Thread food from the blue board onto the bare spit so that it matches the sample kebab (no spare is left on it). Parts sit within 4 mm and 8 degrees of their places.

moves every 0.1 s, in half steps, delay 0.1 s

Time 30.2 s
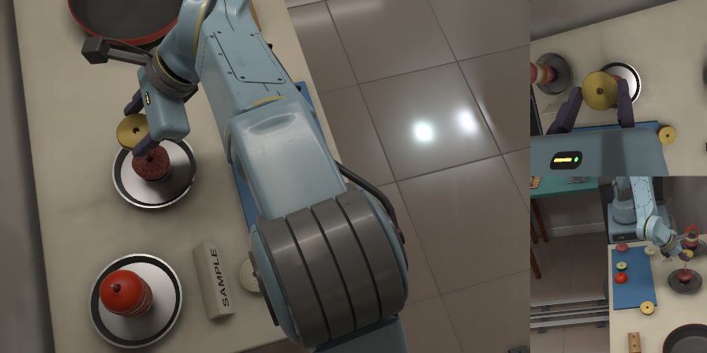C569 R452656330438577482472500596052e509590267

R502584500
R502578500
R500560500
R500538500
R500518500500500500510
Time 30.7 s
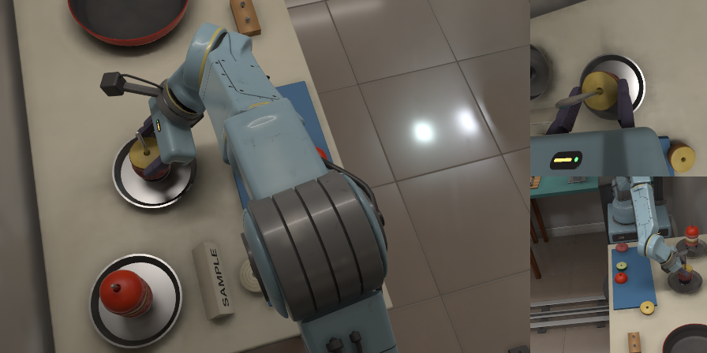C569 R452674330438576482472500596052e507596272

R502506500500500500509
hold
hold
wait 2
R518490509
R541480515
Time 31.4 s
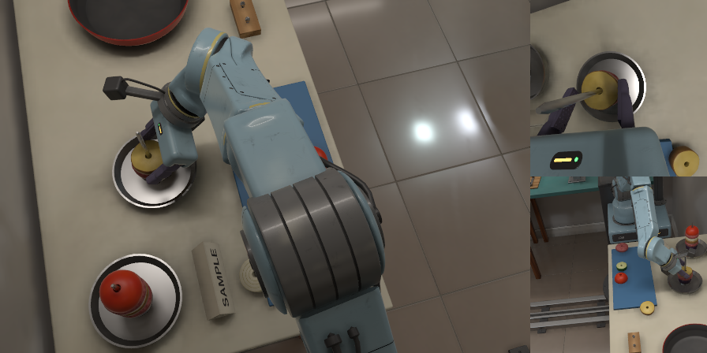C569 R452676330438576482472500596061e507597273

R573474509501498496500
R588478491500494492500
R580484452502486487500
R562492417503480481500
R550494399502480477500
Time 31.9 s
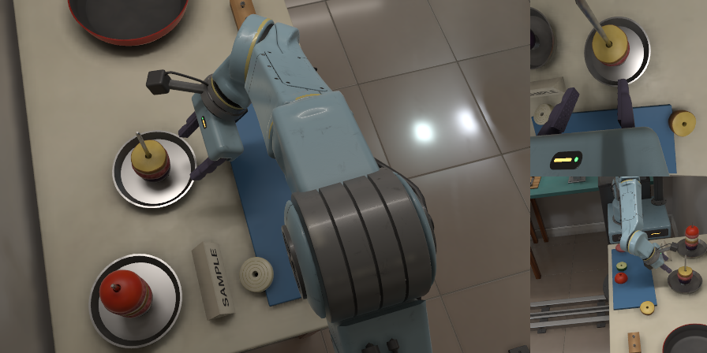C569 R470671328443580480468501595061e515590269

R550500399502480477500
R550504399502478477500
R550508397500478478500
R547524406500480480500
R543542415501482482500
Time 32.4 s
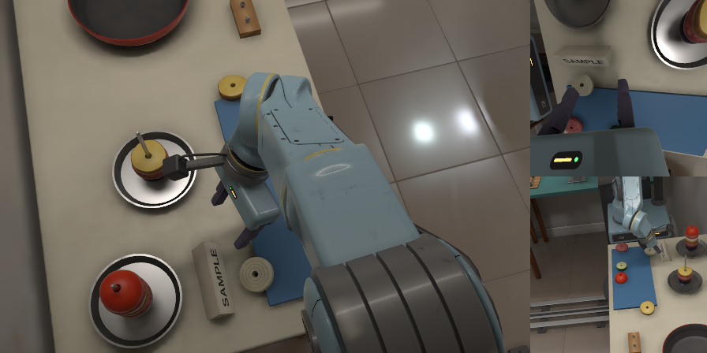C569 R484671301465590473451507587061e517575252

R528552444501488485500
R513554471500492492500
R504542491
R501524496
R502510498
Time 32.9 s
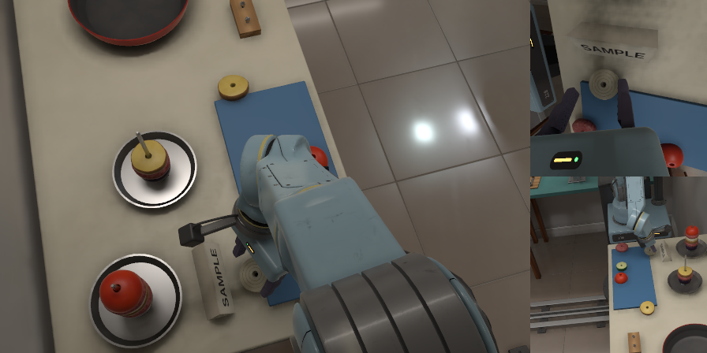C569 R491683288477593471443512582061e515575251

R500506500
hold
hold
hold
R500510498
